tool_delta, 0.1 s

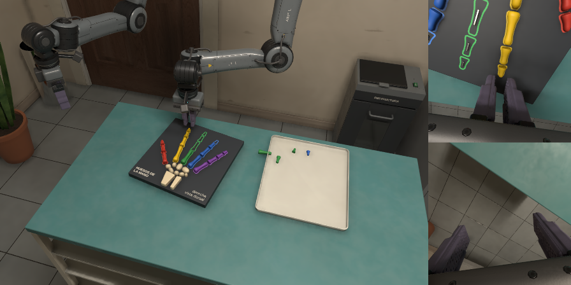R -494 706 898, 0 100 0, 46 0 -89, 94. L -85 836 921, 0 100 0, -97 0 25, 16. Base. Camera 892, 0 72 70, 100 0 0

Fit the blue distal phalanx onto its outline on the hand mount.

R500500500 L501487487501499511511
